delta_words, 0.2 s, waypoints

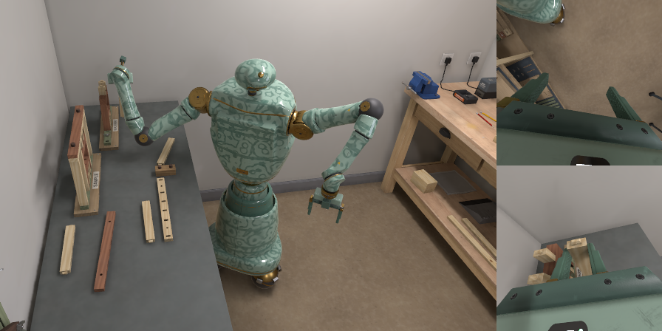R -564 912 1860, -25 52 82, 96 3 27, 31. L 399 1174 1253, 0 100 0, 94 0 -35, 110. Base. Camera 2021, 4 60 80, 100 -7 0

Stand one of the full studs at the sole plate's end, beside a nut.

R left 57 up 8 away 89 tipaway 1 ccw 1 close 31 L right 0 tipaway 0 B500499501
